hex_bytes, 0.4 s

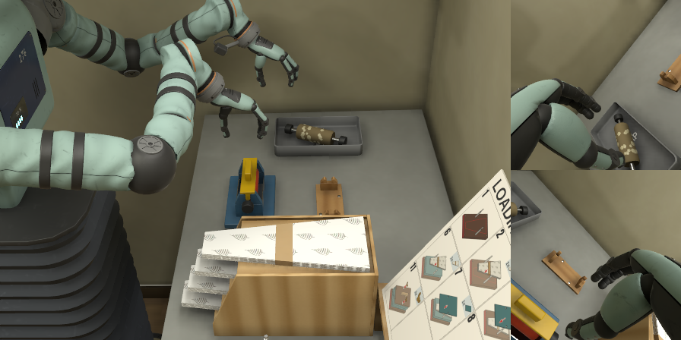R -69 731 1038, 3 100 0, 100 -3 -5, 56, tips 13 5 105, 17 73 106, 3 73 105. L 5 745 1254, 11 99 -3, -97 11 21, 54, tips 12 -6 105, 17 -73 106, 3 -73 105. Base. Camera 952, -4 63 78, 100 6 0

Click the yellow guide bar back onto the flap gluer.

7EE8027D78008008004CE80080080080080080080080080080080080080080080053F800800800800800800800800800800800800
